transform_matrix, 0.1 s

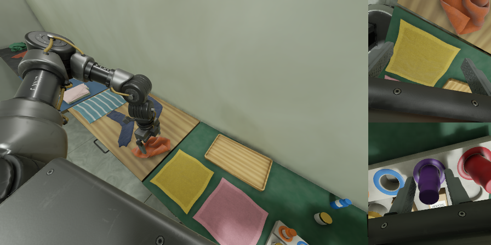R 295 -489 61, 0 0 -100, -36 -93 0, 47. L 400 330 260, 0 0 -100, 100 0 0, 110. Base. Head 25 48. Camera 122 33 815, 61 28 -75, 42 -91 0
right matrix: 0.934 -0.357 0.003 0.295 -0.357 -0.934 0.001 -0.489 0.002 -0.002 -1.000 0.061; gripper: 0.047
left matrix: 0.000 1.000 0.000 0.400 1.000 0.000 0.003 0.330 0.003 0.000 -1.000 0.260; gripper: 0.110
base: 0.000 0.000 0.000
head: 0.429 0.841

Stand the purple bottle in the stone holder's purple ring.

right matrix: 0.934 -0.357 0.002 0.295 -0.357 -0.934 0.000 -0.489 0.002 -0.001 -1.000 0.062; gripper: 0.054
left matrix: 0.000 1.000 0.000 0.400 1.000 0.000 0.002 0.330 0.002 0.000 -1.000 0.260
